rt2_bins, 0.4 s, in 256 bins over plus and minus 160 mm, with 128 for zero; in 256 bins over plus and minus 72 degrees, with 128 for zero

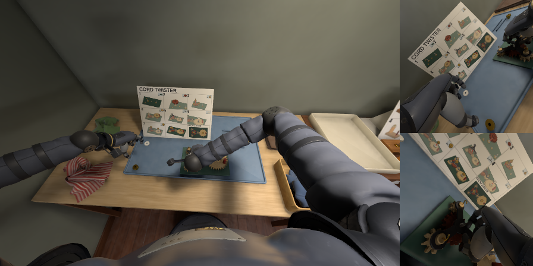R 450 -39 38, 2 -17 -99, 99 -10 4, 7, tips 18 31 107, 18 61 108, 6 45 64, -10 43 57, -22 42 52. L 482 258 142, 0 0 -100, -84 55 0, 48, tips 15 -3 124, 15 -89 123, 6 -44 74, -10 -40 66, -21 -39 60. Camera 124 -8 691, 60 -7 -79, -12 -99 0

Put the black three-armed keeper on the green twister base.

0 128 128 132 128 128 128 204 127 123 128 127 135 127 128 127 132 128 128 131 128 129 131 164 129 119 128 127 176 181 129 117 115 129 136 117 128 128 128 128 128 128 128 128 128
